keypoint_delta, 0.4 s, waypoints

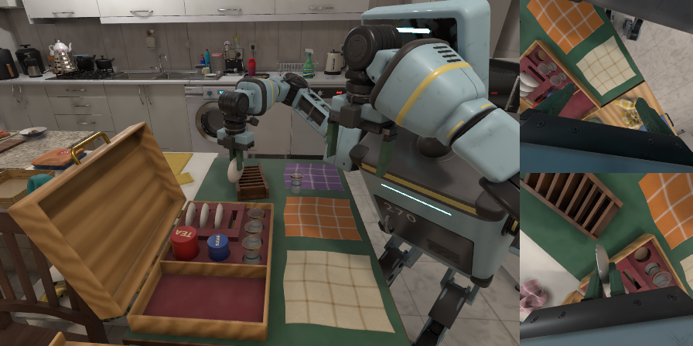R -82 421 858, -1 100 0, 86 1 -50, 12. L 188 249 531, 0 100 0, 59 0 -81, 110. Base. Camera 1386, -1 46 89, 100 1 0

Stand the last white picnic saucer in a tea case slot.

R492514375500500485499500512 L500500500500500500500500500 B500500500
